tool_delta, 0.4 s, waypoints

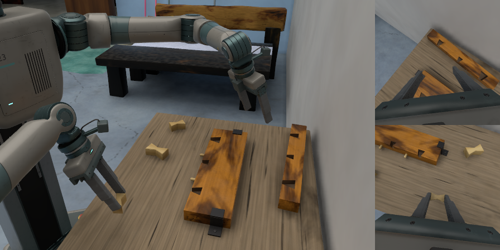R -193 584 611, 42 91 -2, -6 0 -100, 45. L 228 519 944, 35 92 15, 48 -4 -88, 99. Base. Camera 684, -1 51 86, 100 2 0

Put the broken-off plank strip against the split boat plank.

R500500500500500500486 L516580555509509449495 B500500500
